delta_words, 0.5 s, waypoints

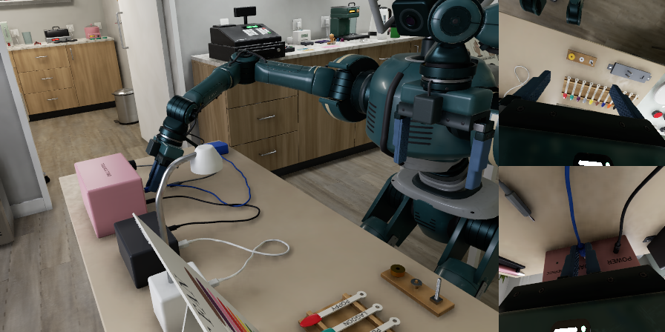R -274 436 925, -44 87 -25, 49 0 -87, 13. L 263 253 552, 0 100 0, 54 0 -84, 110. Base. Camera 484, -2 39 92, 100 6 0

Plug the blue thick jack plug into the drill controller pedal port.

R left 24 up 3 near 14 tipaway 0 close 13
